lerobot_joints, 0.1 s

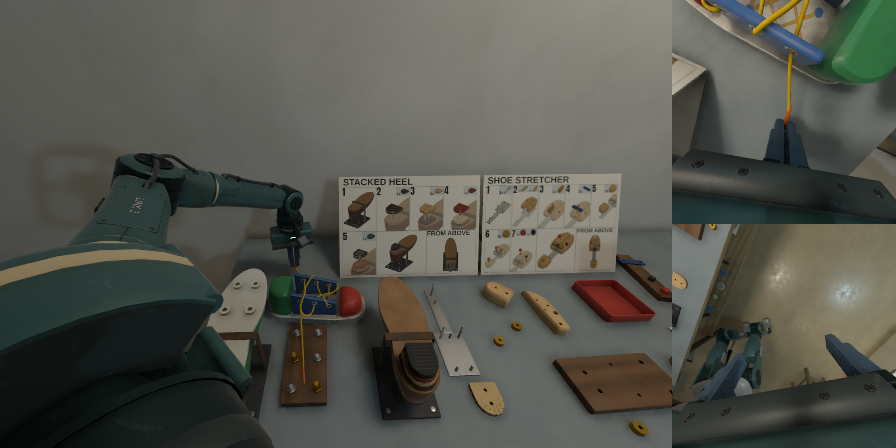R joints 28 128 -10 121 130 -91 18, 268 -398 400, 0 0 -100, 0 -100 0, 110. L joints 90 71 -119 73 99 -62 -122, 432 539 61, 0 0 -100, -85 53 0, 3. Torso joints 441. Base. Head 43 34. Camera 94 60 587, 60 56 -56, 68 -73 0
{"right_j1.pos": 28.3, "right_j2.pos": 128.0, "right_j3.pos": -10.4, "right_j4.pos": 120.6, "right_j5.pos": 129.8, "right_j6.pos": -91.0, "right_j7.pos": 17.8, "right_grip.pos": 100, "left_j1.pos": 90.2, "left_j2.pos": 71.3, "left_j3.pos": -119.4, "left_j4.pos": 73.3, "left_j5.pos": 99.1, "left_j6.pos": -62.4, "left_j7.pos": -122.4, "left_grip.pos": 3, "t1.pos": 440.6, "forward.pos": 0.0, "left.pos": 0.0, "turn_left.pos": 0.0, "pan.pos": 42.9, "tilt.pos": 34.4}

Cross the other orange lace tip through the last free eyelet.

{"right_j1.pos": 28.2, "right_j2.pos": 128.0, "right_j3.pos": -10.4, "right_j4.pos": 120.6, "right_j5.pos": 129.8, "right_j6.pos": -91.0, "right_j7.pos": 17.8, "right_grip.pos": 100, "left_j1.pos": 85.9, "left_j2.pos": 69.2, "left_j3.pos": -118.5, "left_j4.pos": 64.4, "left_j5.pos": 102.9, "left_j6.pos": -60.7, "left_j7.pos": -119.3, "left_grip.pos": 0, "t1.pos": 440.7, "forward.pos": 0.0, "left.pos": 0.0, "turn_left.pos": 0.0, "pan.pos": 42.9, "tilt.pos": 34.4}
